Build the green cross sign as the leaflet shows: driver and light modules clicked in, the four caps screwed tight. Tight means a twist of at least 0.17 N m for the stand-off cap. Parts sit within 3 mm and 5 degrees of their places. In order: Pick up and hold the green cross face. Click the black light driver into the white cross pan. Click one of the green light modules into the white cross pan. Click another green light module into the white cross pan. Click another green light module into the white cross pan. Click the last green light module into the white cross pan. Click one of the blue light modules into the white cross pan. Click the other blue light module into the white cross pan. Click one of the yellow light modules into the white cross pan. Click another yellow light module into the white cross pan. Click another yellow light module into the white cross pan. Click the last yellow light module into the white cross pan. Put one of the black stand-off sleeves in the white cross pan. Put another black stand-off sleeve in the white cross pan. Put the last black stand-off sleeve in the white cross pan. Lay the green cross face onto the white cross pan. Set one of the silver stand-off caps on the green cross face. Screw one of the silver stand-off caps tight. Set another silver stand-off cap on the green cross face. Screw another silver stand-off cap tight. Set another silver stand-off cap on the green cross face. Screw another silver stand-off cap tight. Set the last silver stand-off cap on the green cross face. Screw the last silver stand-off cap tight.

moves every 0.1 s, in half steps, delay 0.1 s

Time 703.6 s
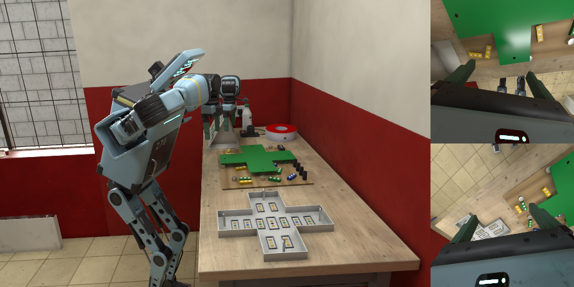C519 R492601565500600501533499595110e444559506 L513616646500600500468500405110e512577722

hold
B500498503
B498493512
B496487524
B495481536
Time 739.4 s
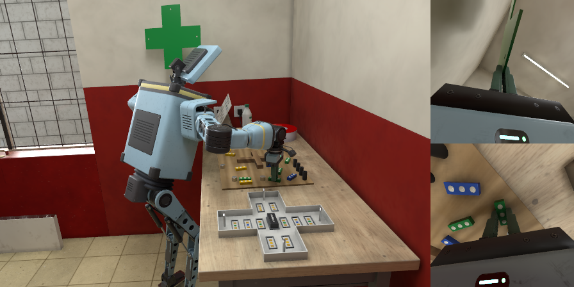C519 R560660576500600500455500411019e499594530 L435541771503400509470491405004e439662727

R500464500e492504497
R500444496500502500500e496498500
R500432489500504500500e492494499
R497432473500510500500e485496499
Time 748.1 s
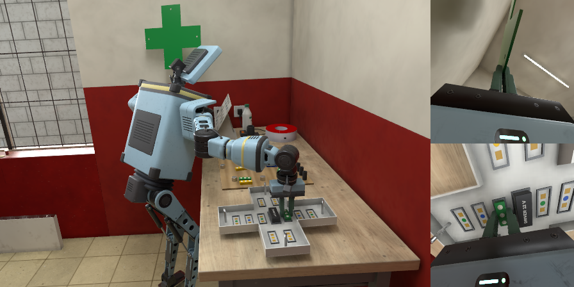C519 R556654490502600500400502496019e487596528 L435541771503400508470491405004e439662728

R499482497
R497494503
R496500505
R497502503
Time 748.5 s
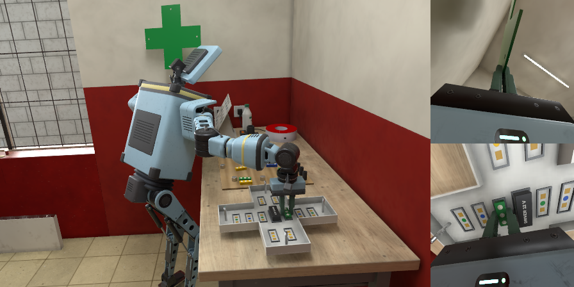C519 R556653490502600500400502496019e487596528 L435541771503400508470491405004e439662727

R499512502
R499522502e508514501
R499524502e511516500
R497518501
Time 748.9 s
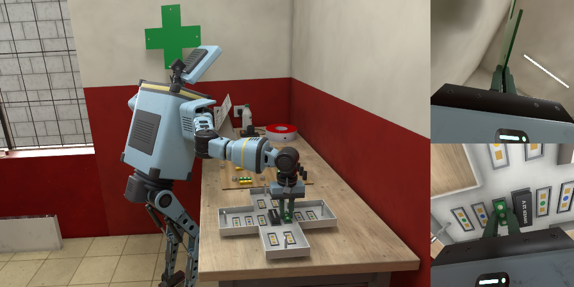C519 R556658491502600500400502496019e488599528 L435542771503400509470491405004e439662728

R497506501
hold
R498494499
hold
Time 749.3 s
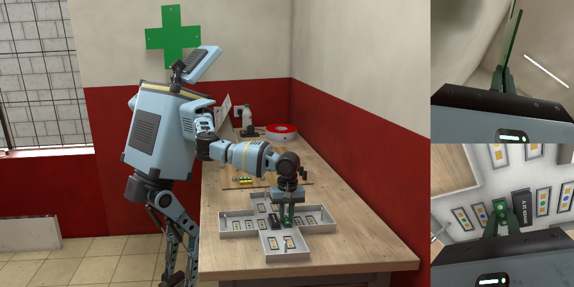C519 R556661490500600500400500495019e488600528 L435541771503400508470491405004e439662728

hold
R499492502
R499492502502500501510
R499492502502500501508
R499494502500500500500
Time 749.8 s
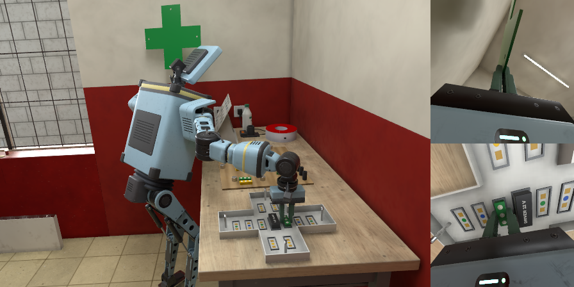C519 R556660490500600500400500496026e489599528 L435541771503400508470491405004e439662728

hold
hold
R500500500
R500496500
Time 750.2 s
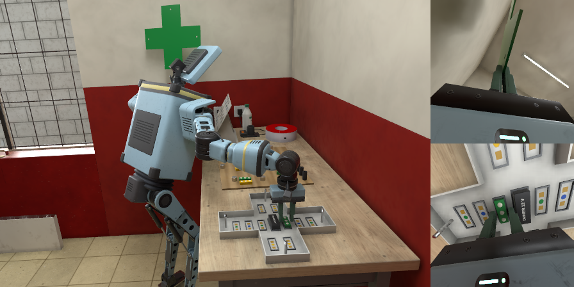C519 R556660491500600500400500496027e489599528 L435542772503400509470491405004e439662728

hold
R500498500
R500500500500500500473
hold
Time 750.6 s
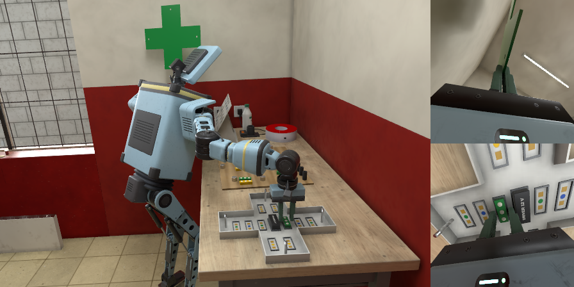C519 R556659491500600500400500496025e489599528 L435542772503400509470491405004e439662728

hold
hold
hold
hold
R499490497
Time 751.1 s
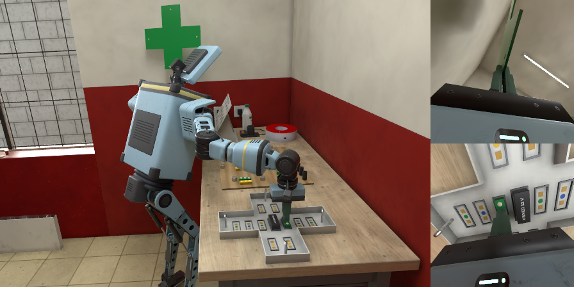C519 R556659491500600500400500496000e489599528 L435542772503400509470491405004e439662728

R499482497
R501496498
R500514500
R500516500
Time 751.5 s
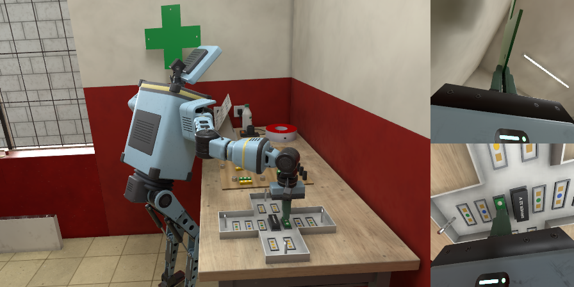C519 R556658490500600500400500496000e489598528 L435542772503400509470491405004e439662728

hold
hold
hold
hold
R500484500
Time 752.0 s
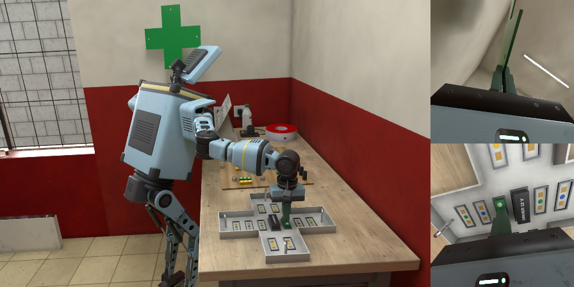C519 R556659491500600500400500496000e489598528 L435542772503400509470491405004e439662728

R500464500
R502444505500496500500e498480499
R503434516500492500500e499478497
R508438535500482500500e492476499
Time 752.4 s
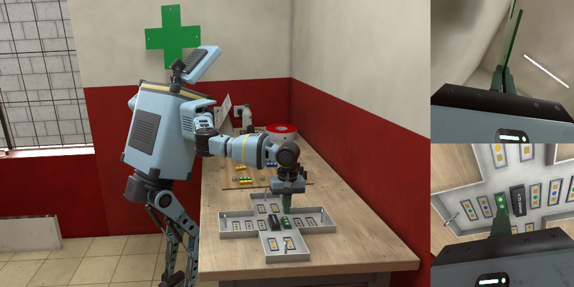C519 R556648492500600500400500493000e488594528 L435542772503400509470491405004e439662728

R513450556500470500500e487480500
R519470577500456500500e490490498
R521488593502446501510e492498499
R524498603502442501508e498500499
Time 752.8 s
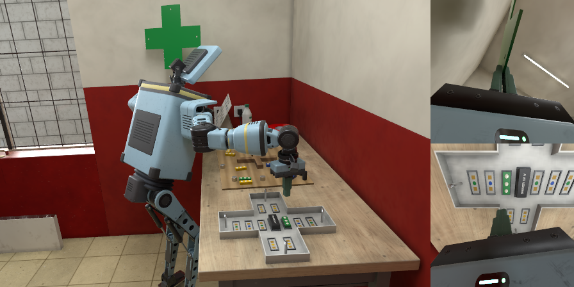C519 R560641508500600500407500463000e485592528 L435542772503400508470491405004e439662727

R525500607500440500522e506502500
R525500607500440500500e515502501
R525500607500442500524e523502502
R525500605502442501500e529502502
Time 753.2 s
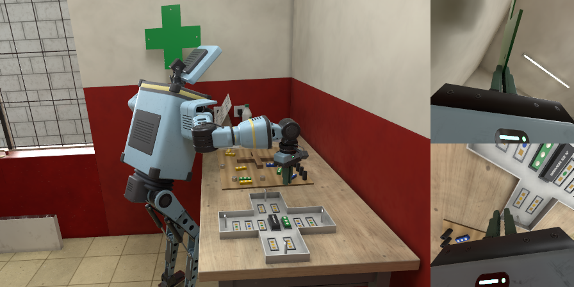C519 R565641531500600499432499426010e488592528 L435542772503400509470491405004e439662728

R525502605502440501500e539502504
R525502607502440501500e545502506
R525502607500440500500e552502509
R525500607500440500500e558502511
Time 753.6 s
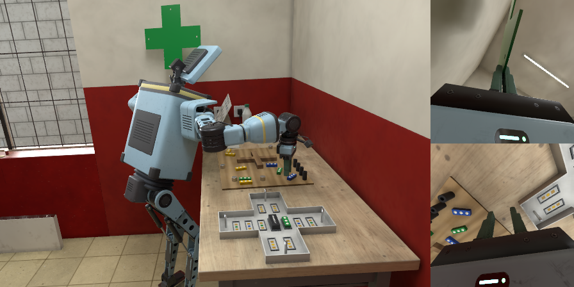C519 R570641555500600499472499404034e497592529 L435542772503400509470491405004e439662727

R526500608500440500500e565502515 Le500500500
R526500608500442500500e571502522
R525500607502442501500e575502528
R525500605502440501500e577500533
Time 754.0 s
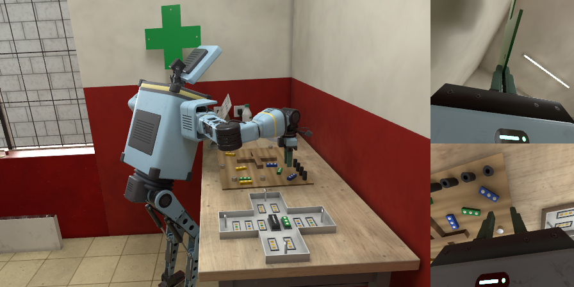C519 R575641578500600499516499401034e512592534 L435542772503400509469491405004e439662728

R525500605500440500500e580502538
R525500607500442500500e582506545
R525500607500442500500
R525502607500440500500
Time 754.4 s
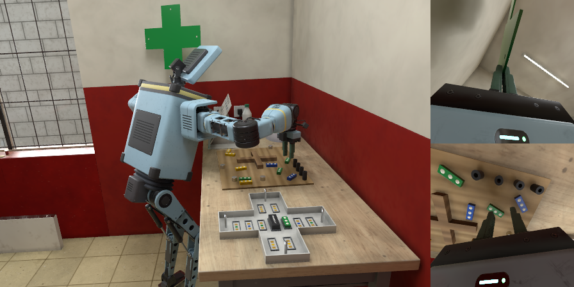C519 R580641602500600499558499418034e530593544 L435542772503400509470491405004e439662728

R525500605500440500500
R524506598502446501500
R521514589502452501500
R516526568501462498500
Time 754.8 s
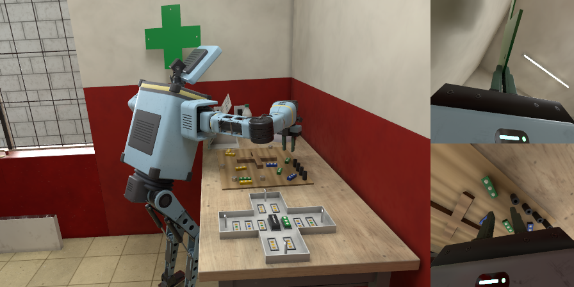C519 R585642623500600499586500449034e545594558 L435542772503400509470491405004e439662728

R511534547501474498500
R506536524500486500500
R504530508
R502518501
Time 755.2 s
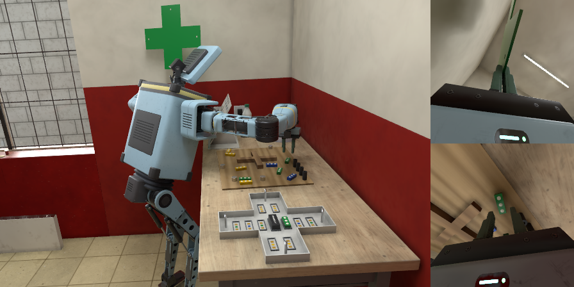C519 R587650630500600499592499460034e549596563 L435542772503400509470491405004e439662728

hold
hold
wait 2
R498510499
R496520500
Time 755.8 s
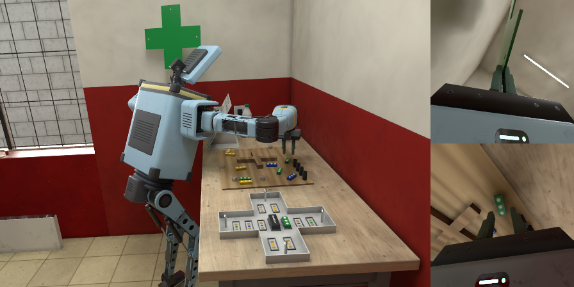C519 R587651630501600499592499460034e549596563 L435542772503400509470491405004e439662728

R495532502
R497536503
R497534501
R500524500
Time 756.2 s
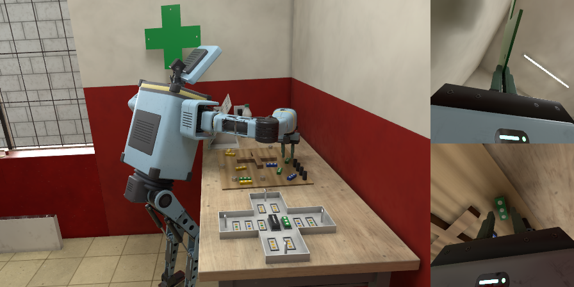C519 R586658630501600499592499460034e549597563 L435542772503400509470491405004e439662728

R500514500
hold
hold
R500498500502500501466
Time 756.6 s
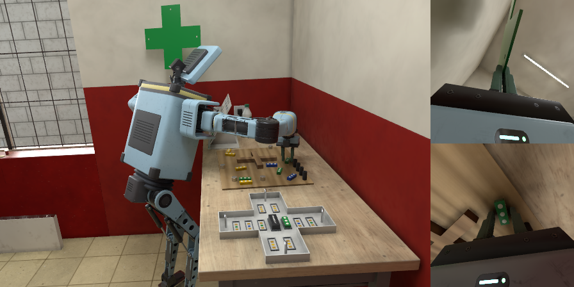C519 R586660630501600499592499460034e549598563 L435542772503400509470491405004e439662728

hold
hold
hold
hold
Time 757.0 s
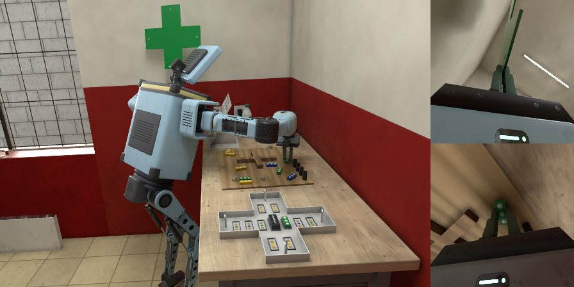C519 R586660631500600500592500460019e549598563 L435542772503400509470491405004e439662728

hold
R500480500
R500458500
R500434500
R498422499
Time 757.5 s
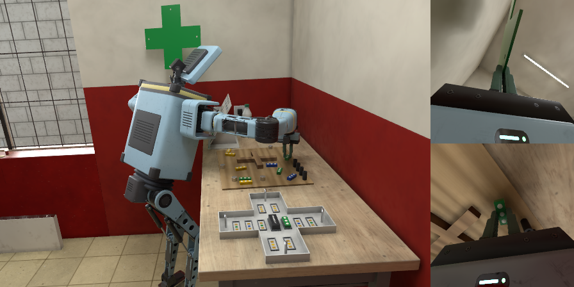C519 R586652631500600500592500460019e549596562 L435542772503400509470491405004e439662728

R498428499
R501448498e505484504
R501474498
R500490500
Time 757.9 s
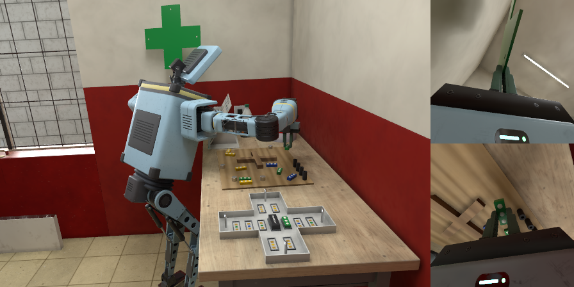C519 R586640630501600500592500460019e549594563 L435542771503400508470491405004e439662727

hold
hold
hold
B494497495
B483491487
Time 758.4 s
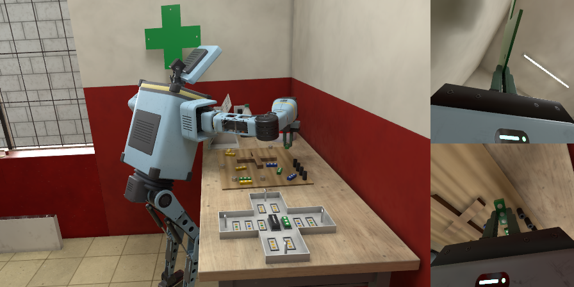C519 R585640630500600500592500460019e548594561 L435542772503400509469491405004e439662727

B471485478
B460480470
B452476464
B447473460
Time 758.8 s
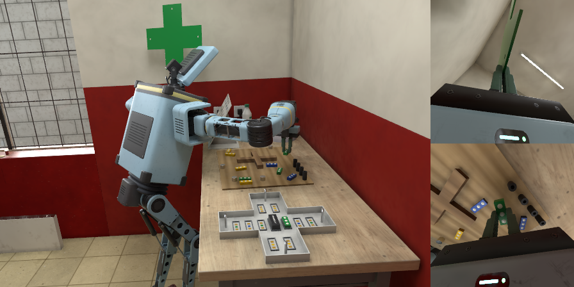C519 R577640599500600500588500452019e534594535 L439542753504400508461491408004e439662709

B445472458
B445473458
B448475461
B454477465
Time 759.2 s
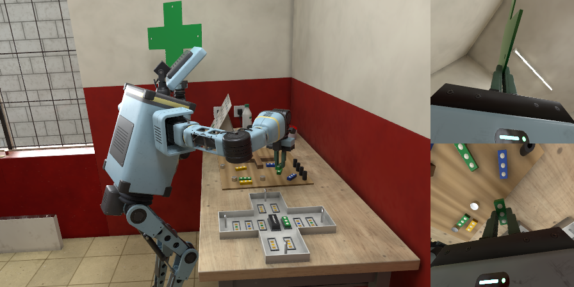C519 R559640556500600500581500441019e509594498 L441541726505400507450491414004e436662682

B463481471
B473486479
B484492488
hold
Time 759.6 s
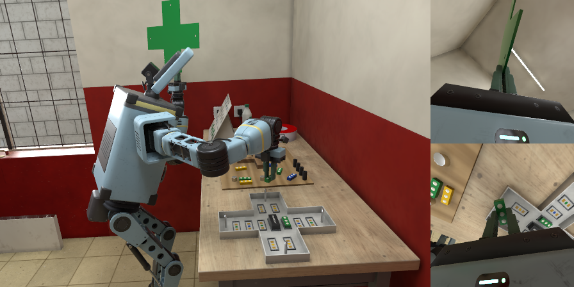C519 R547640534500600500577500436019e493594480 L441541711505400507444491417004e433662668

hold
hold
hold
hold
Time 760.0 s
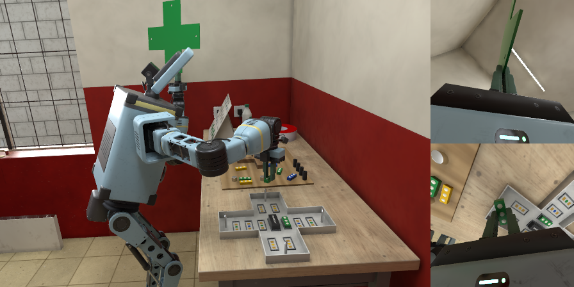C519 R548640535500600500577500436019e494594480 L442542713505400508444491417004e434662669

hold
hold
hold
hold
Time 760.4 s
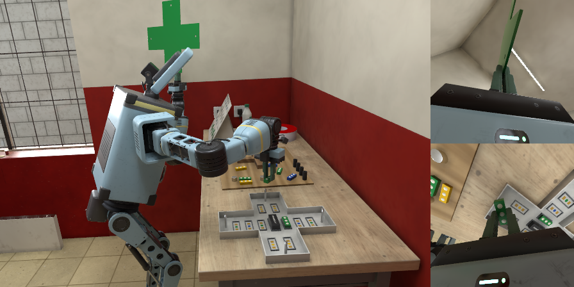C519 R547640535500600500577500436019e493594480 L442542712505400507444491417004e433662669

hold
R489500487500494500500
R476500470500486500500
R461500451500478500500
R450500436500470500500
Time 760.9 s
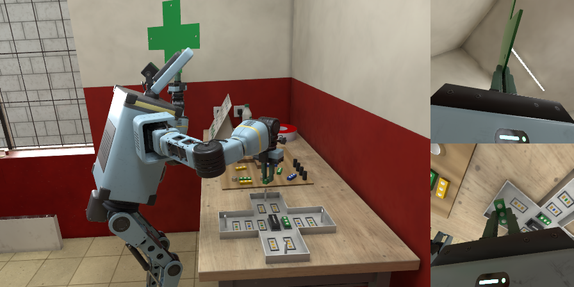C519 R544640531501600500581499442019e487594475 L442542712505400507444491417004e433662669

R439500424500464502500
R434500417500460502500
R432500415500460500500e397500461
R432500415500460500500e394502468
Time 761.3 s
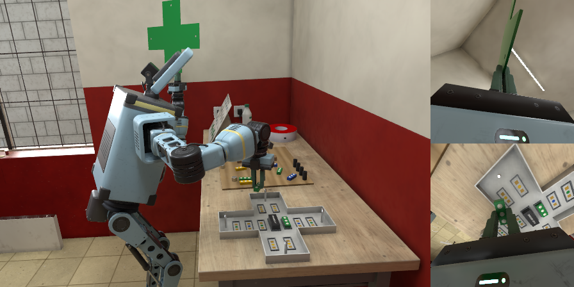C519 R531640514500600500594500466019e467593466 L442542712505400507444491417004e433662669

R434502417500460502500e399504477
R439506424500462502500e407504485
R450522436500468502500e418504490
R461538451500476502500
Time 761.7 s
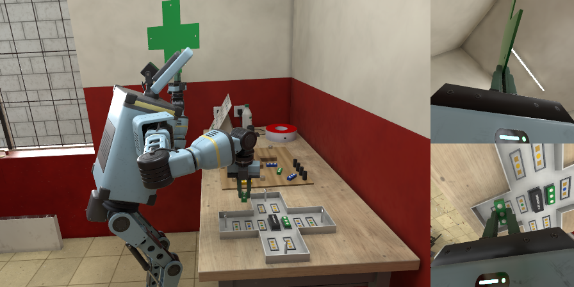C519 R517641497501600500600500494019e446594462 L441542712505400507444491417004e433662668

R478550470498484500500
R489558485498492500500
R496548494
R498534498e496506500
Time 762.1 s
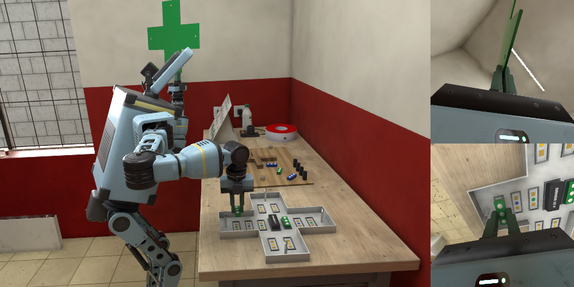C519 R513652491500600500600500504019e441593462 L442542712505400507444491417004e433662668

R500518500
hold
R500500500
hold
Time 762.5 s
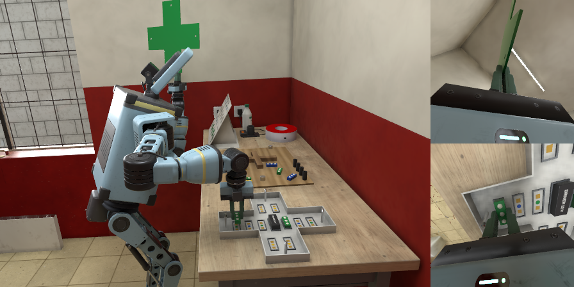C519 R513655491500600500600500504019e441594462 L442542712505400507444491417004e433662669

hold
R496510494
R493516489
R495516492
R498512496
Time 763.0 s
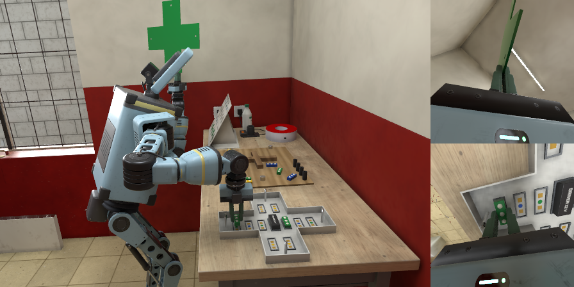C519 R512658490500600500600500504019e440594462 L442542712505400507444491417004e433662669

R500512498
R500510496
R500508496
R500510496
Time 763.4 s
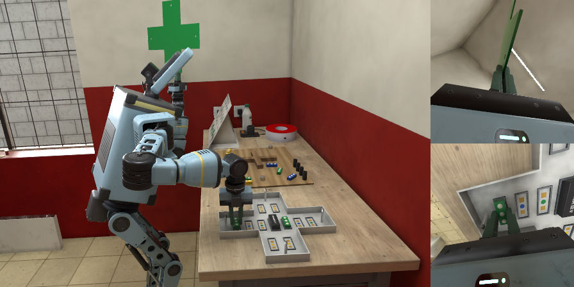C519 R512660489500600500600500504019e440594462 L442542712505400507444491417004e433662669

R500518498
R500524500
R500522500
hold
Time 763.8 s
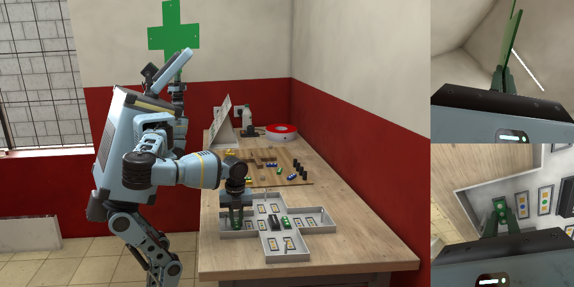C519 R512661489501600500600499504019e440594462 L441542713505400507444491417004e433662668

hold
hold
R500528500
R500534500e506510500
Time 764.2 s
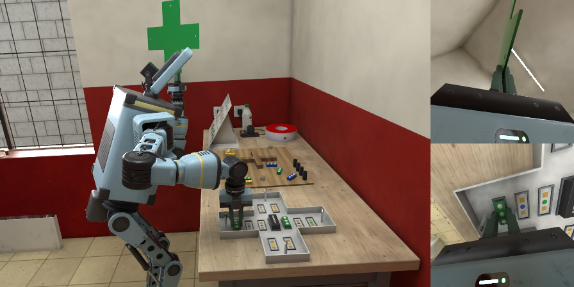C519 R512661489501600500600499504019e440594462 L441542713505400508444491417004e433662668

hold
hold
hold
hold
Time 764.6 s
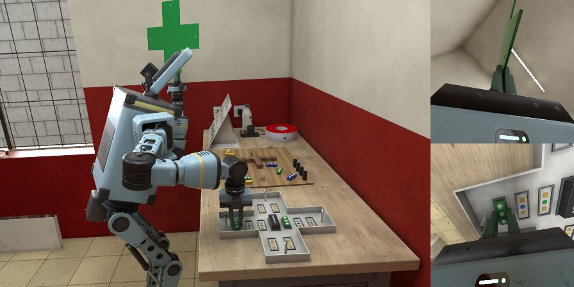C519 R512661489501600499600499504019e440595462 L441542713505400508444491417004e433662669

R498516500
R498500500
R498496500
hold
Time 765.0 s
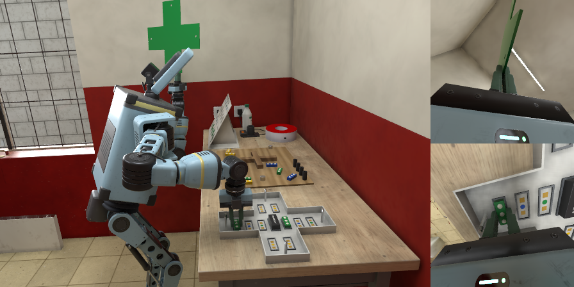C519 R512661489501600499600499504019e440594462 L442542712505400507444491417004e434663669

hold
hold
R498496500502500500510
R498496500502500500509
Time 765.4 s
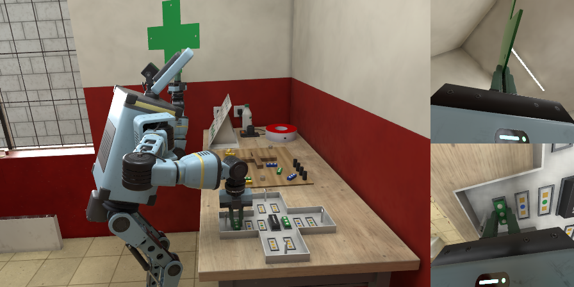C519 R512661488501600499600499504028e440594462 L442541712505400507444491417004e434662669

hold
hold
hold
R500500500
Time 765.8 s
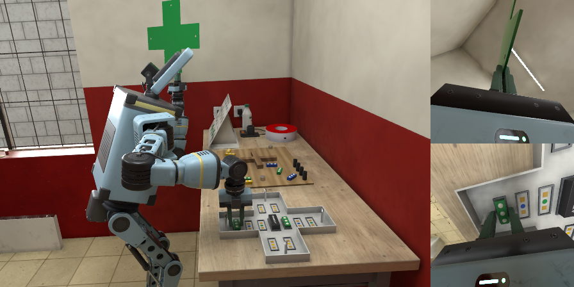C519 R512661489501600500600499504028e439594462 L442542712505400507444491417004e434662669

hold
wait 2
R500484500
R500464500
R502446504e500500500
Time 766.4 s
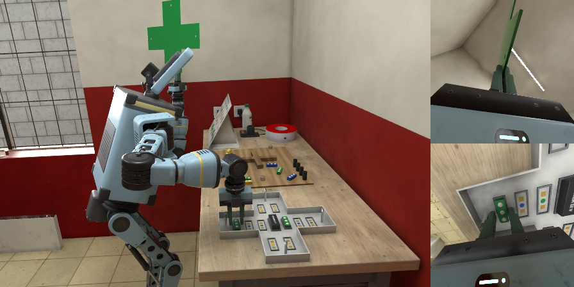C519 R512657489501600500600499504028e439594462 L442542712505400507444491417004e434662669

R505436510e510502501
R514438527500502500500e526500500
R523448544500506502500e544498499
R536466565500508500500e568498503
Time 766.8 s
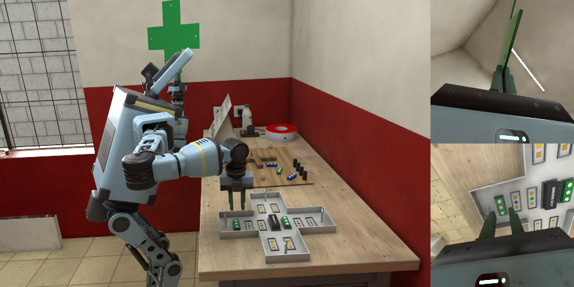C519 R515644494501600500600499502028e444594462 L441541712505400507444491417004e434662669

R544486581500508500500e586498508
R550496590500508500500e597498515
R552500592500510500505e601502521
R552500594500510500500
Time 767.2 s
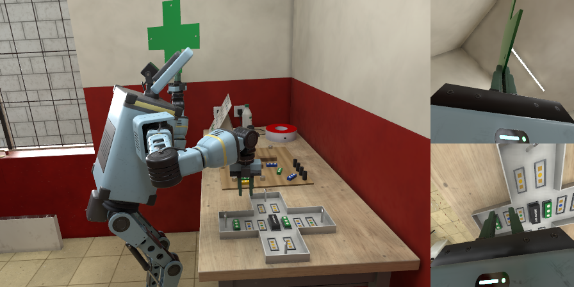C519 R525642513500600500600500495033e464594465 L442542712505400507444491417004e433662668

R552500594500510500500
R551502596502510500500
R551500596502510498500
R550500594500508498500
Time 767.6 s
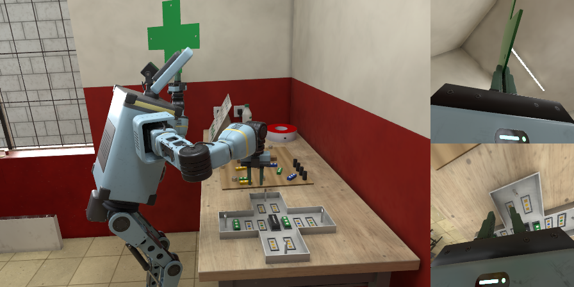C519 R536642534500600500599500488033e486594475 L442542712505400507444491417004e433662668

R550500594500508498500
R552500594500510500500
R552500594500510500500
R552500594502510498500
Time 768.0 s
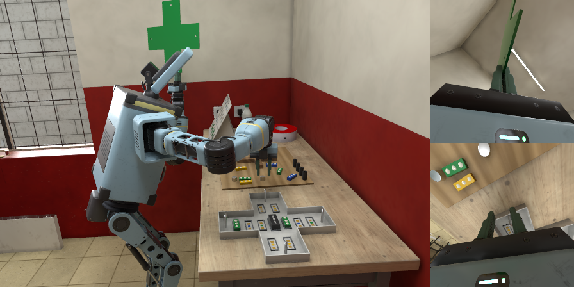C519 R547642555500600499598500481033e504595491 L442542712505400507444491417004e433662668

R550500594502510498500e562496583
R550502594500508500500
R549500596500508500500
R549500596500510498500
